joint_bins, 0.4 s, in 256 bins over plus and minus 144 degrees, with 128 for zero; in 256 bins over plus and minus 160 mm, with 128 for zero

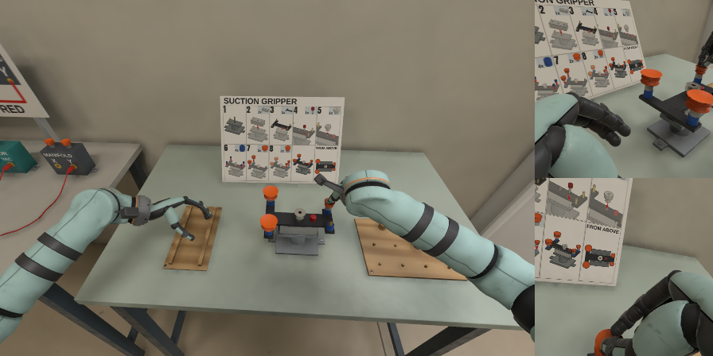R joints 45 40 -45 107 52 -99 131, 535 -134 155, 23 36 -90, 84 -54 0, 0, tips 13 32 104, 13 49 105, 5 37 62. L joints 18 47 -14 102 110 -68 33, 437 187 151, -26 -72 -65, -94 34 0, 55, tips 12 -6 105, 18 -73 106, 3 -73 106. Torso joints 341. Base. Camera 94 6 627, 73 4 -68, 6 -100 0

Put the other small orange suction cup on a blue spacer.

125 135 133 135 131 127 130 71 129 117 128 128 140 128 128 128 128 128 128 128 129 128 128 128 174 128 128 128 128 128 128 128 128 128 128 128 128 128
